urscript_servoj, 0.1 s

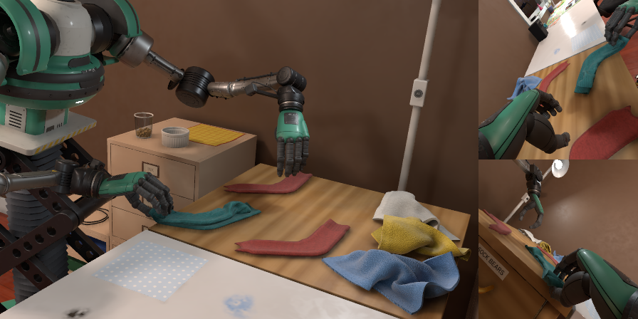R joints 33 56 -95 131 -66 -79 104, 362 -98 197, 71 9 -70, 69 9 72, 18, tips 15 31 124, 21 64 125, 4 63 125, -12 63 122, -27 64 109. L joints 59 28 -37 78 74 -81 -48, 586 113 263, 1 0 -100, -25 97 0, 42, tips 15 -18 124, 21 -75 125, 4 -75 126, -13 -76 122, -27 -78 109. Torso joints 200. Base. Camera 748 -1023 670, -22 92 -33, 97 25 7
servoj([0.5784, 0.9845, -1.6600, 2.2885, -1.1568, -1.3741, 1.8231]) # right
rq_move(207) # right
set_thumb([0.015, 0.031, 0.124]) # right
set_index([0.021, 0.064, 0.125]) # right
set_middle([0.004, 0.063, 0.125]) # right
set_ring([-0.012, 0.063, 0.122]) # right
set_little([-0.027, 0.064, 0.109]) # right
servoj([1.0261, 0.4810, -0.6489, 1.3618, 1.2866, -1.4147, -0.8318]) # left
rq_move(144) # left
set_thumb([0.015, -0.018, 0.124]) # left
set_index([0.021, -0.075, 0.125]) # left
set_middle([0.004, -0.075, 0.126]) # left
set_ring([-0.013, -0.076, 0.122]) # left
set_little([-0.027, -0.078, 0.109]) # left
set_torso([0.200])
set_base([0.000, 0.000, 0.0000])

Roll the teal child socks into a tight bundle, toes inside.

servoj([0.5782, 0.9913, -1.6571, 2.2967, -1.1375, -1.3678, 1.8187]) # right
rq_move(228) # right
set_thumb([0.015, 0.035, 0.124]) # right
set_index([0.021, 0.059, 0.125]) # right
set_middle([0.004, 0.059, 0.126]) # right
set_ring([-0.012, 0.060, 0.122]) # right
set_little([-0.027, 0.061, 0.109]) # right
set_index([0.021, -0.076, 0.125]) # left
